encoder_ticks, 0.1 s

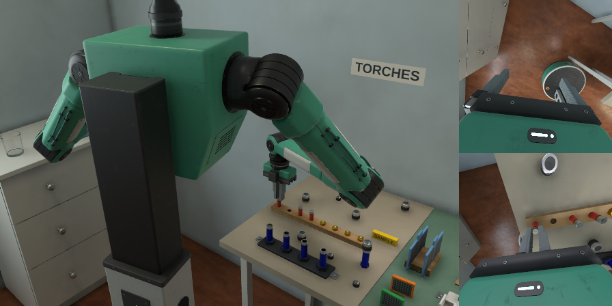R joints 30 28 -62 98 39 -90 72, 474 -115 842, 0 0 -100, -25 -97 0, 13. L joints 2 44 5 110 47 -110 10, 453 479 993, 0 0 -100, 0 -100 0, 110. Torso joints 817. Base. Camera -763 -580 1661, 79 42 -44, 45 -89 -4
2392,2364,1342,3168,2494,1029,2865,13,2073,2544,2110,3296,2578,798,2165,110,817,0,0,2048

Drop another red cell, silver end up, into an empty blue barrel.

2398,2371,1351,3197,2505,1004,2873,9,2073,2544,2110,3296,2578,798,2165,110,817,0,0,2048
